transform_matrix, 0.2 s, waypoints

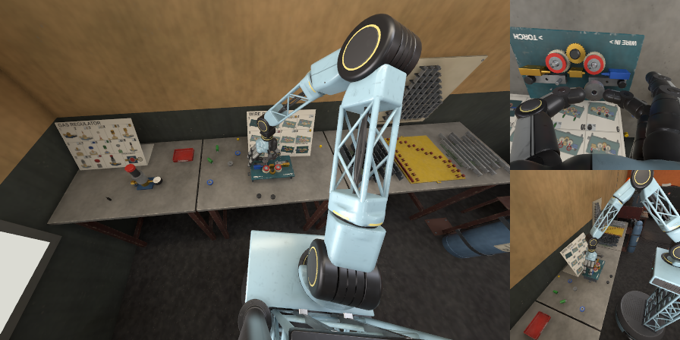R 638 193 970, 0 0 -100, -17 99 0, 27, tips 0 -27 158, 30 95 176, 0 23 161, -30 95 176. Base. Camera 12 208 1771, 56 4 -83, 7 -100 0
matrix: -0.986 -0.166 -0.003 0.638 -0.166 0.986 0.004 0.193 0.002 0.004 -1.000 0.970; gripper: 0.027; thumb: 0.000 -0.027 0.158; index: 0.030 0.095 0.176; middle: 0.000 0.023 0.161; ring: -0.030 0.095 0.176
base: 0.000 0.000 0.000

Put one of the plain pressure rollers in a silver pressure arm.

matrix: -0.986 -0.165 0.000 0.639 -0.165 0.986 -0.001 0.192 0.000 -0.001 -1.000 0.962; gripper: 0.012; thumb: 0.000 -0.019 0.154; index: 0.030 0.096 0.176; middle: 0.000 0.010 0.155; ring: -0.030 0.095 0.177
